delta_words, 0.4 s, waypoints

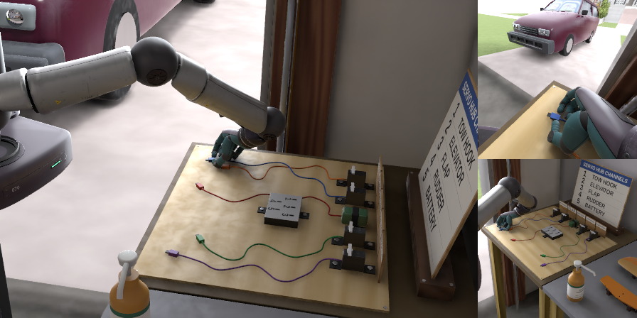R -33 837 1490, -53 85 -6, -11 0 99, 8, tips 18 31 106, 18 63 107, 6 43 74, -10 40 66, -22 39 60. Camera 833, 2 48 88, 100 -4 0

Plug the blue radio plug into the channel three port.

R left 1 down 4 tipaway 0 close 7t499504500i500495501m500500500r500500500l500500500
